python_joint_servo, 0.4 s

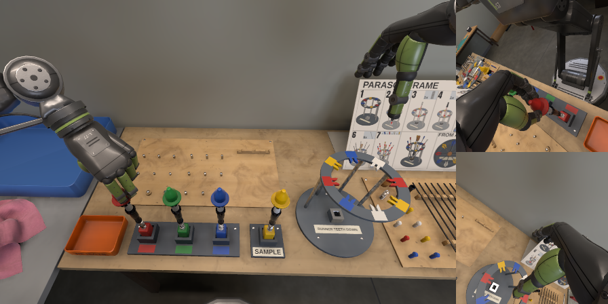R joints 109 63 -71 119 -95 97 -125, 423 -252 412, 0 0 -100, 100 0 0, 96, tips 15 -12 123, 21 106 124, 4 106 125, -13 107 122, -28 104 102. L joints 109 64 -109 113 134 -79 -82, 331 217 240, 0 0 -100, 57 82 0, 17, tips 16 -30 124, 23 -65 125, 6 -61 125, -10 -40 61, -21 -40 55. Torso joints 419. Base. Head 0 49. Camera 101 0 620, 66 0 -75, 0 -100 0
right.servo_j([1.906, 1.100, -1.234, 2.085, -1.664, 1.691, -2.185])
right.gripper.move(0.096)
right.move_thumb(0.015, -0.012, 0.123)
right.move_index(0.021, 0.106, 0.124)
right.move_middle(0.004, 0.106, 0.125)
right.move_ring(-0.013, 0.107, 0.122)
right.move_little(-0.028, 0.104, 0.102)
left.servo_j([1.903, 1.117, -1.894, 1.976, 2.332, -1.377, -1.432])
left.gripper.move(0.017)
left.move_thumb(0.016, -0.030, 0.124)
left.move_index(0.023, -0.065, 0.125)
left.move_middle(0.006, -0.061, 0.125)
left.move_ring(-0.010, -0.040, 0.061)
left.move_little(-0.021, -0.040, 0.055)
torso.move(0.419)
base.move(0.000, 0.000, 0.000)
head.move(-0.001, 0.850)

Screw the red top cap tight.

right.servo_j([1.907, 1.101, -1.232, 2.087, -1.662, 1.692, -2.184])
left.servo_j([1.890, 0.844, -1.903, 1.873, 2.318, -1.728, -2.038])
left.gripper.move(0.003)
left.move_thumb(0.016, -0.039, 0.122)
left.move_index(0.023, -0.059, 0.123)
left.move_middle(0.006, -0.058, 0.123)
left.move_ring(-0.010, -0.041, 0.057)
left.move_little(-0.021, -0.040, 0.053)
